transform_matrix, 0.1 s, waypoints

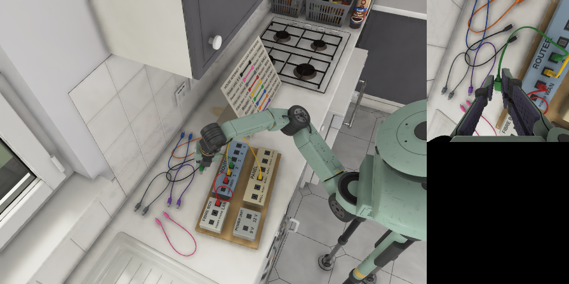R 791 20 155, 30 -12 -95, -90 -36 -24, 14. Base. Camera 458 652 1197, 25 -56 -79, -94 -33 -6
matrix: 0.312 -0.902 0.299 0.791 -0.926 -0.358 -0.116 0.020 0.211 -0.241 -0.947 0.155; gripper: 0.014
base: 0.000 0.000 0.000

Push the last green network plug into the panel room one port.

matrix: 0.565 -0.681 0.467 0.766 -0.695 -0.697 -0.175 0.024 0.445 -0.225 -0.867 0.187; gripper: 0.000
